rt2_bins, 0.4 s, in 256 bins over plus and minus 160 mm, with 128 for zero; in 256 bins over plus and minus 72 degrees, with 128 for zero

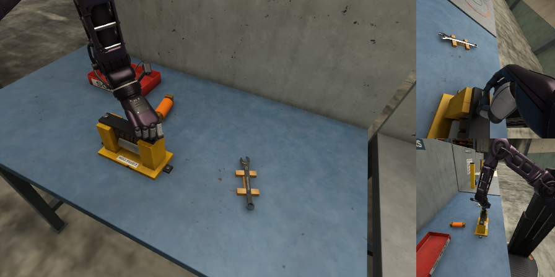R 7 -503 122, 0 -1 -100, -97 25 0, 3, tips 14 28 90, 15 49 92, 6 38 53, -8 35 47, -18 34 43. Base. Camera -326 -208 573, 34 -60 -72, -84 -54 5

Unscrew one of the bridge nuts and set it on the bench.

0 128 128 128 128 128 159 239 127 121 130 127 134 130 128 128 128 128 128 128 128 128 128 128 128 128
